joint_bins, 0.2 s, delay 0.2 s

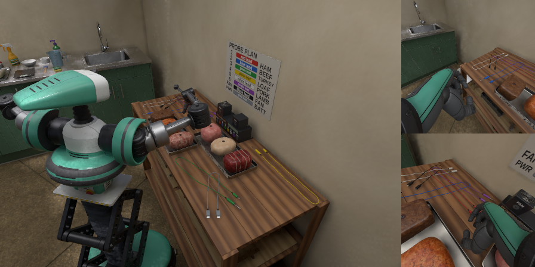R joints 108 51 -110 83 82 -50 67, 644 -247 126, 2 36 -93, 92 -36 -12, 12, tips 17 28 107, 17 66 108, 6 44 74, -10 40 66, -21 39 60. L joints 111 74 -95 117 76 -53 81, 538 210 243, 17 -56 -81, -94 -34 3, 11, tips 17 -28 106, 18 -65 108, 6 -43 74, -10 -40 66, -22 -39 60. Torso joints 266. Base. Camera -649 -648 905, 80 19 -57, 23 -97 0

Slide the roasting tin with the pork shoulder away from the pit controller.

128 128 128 128 128 128 128 31 128 128 128 128 128 128 128 128 128 128 128 128 128 128 128 128 128 128 128 128 128 128 30 128 128 128 128 128 128 128 128 128 128 128 128 128 128 128 128 123 118 131
